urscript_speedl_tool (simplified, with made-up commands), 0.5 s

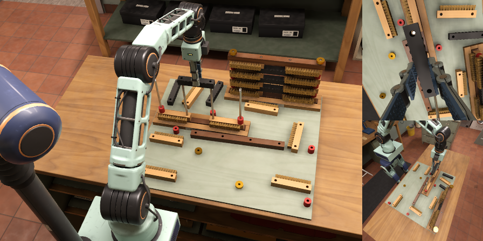R -55 1034 1078, 0 100 -1, 27 1 96, 23. Base. Camera 2131, -8 76 65, 99 11 0

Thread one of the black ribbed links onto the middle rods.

speedl(in_tool([0.000, 0.001, 0.017, 0.00, 0.00, 0.00]), a=5)
rq_move(255)
set_base([0.000, 0.000, 0.000])
